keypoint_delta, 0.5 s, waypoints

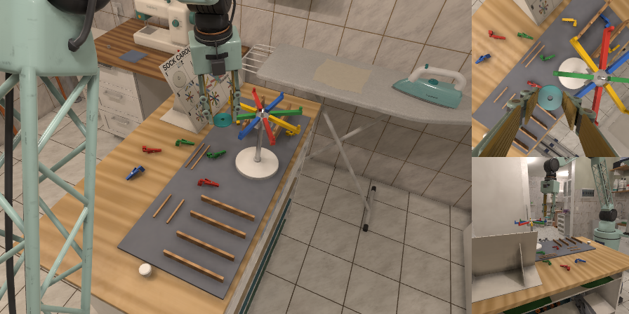R -20 584 745, 8 100 4, 98 -9 15, 54. Base. Camera 1726, 2 72 70, 100 -3 0

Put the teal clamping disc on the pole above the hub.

R619479570493493532469508465 B500500500
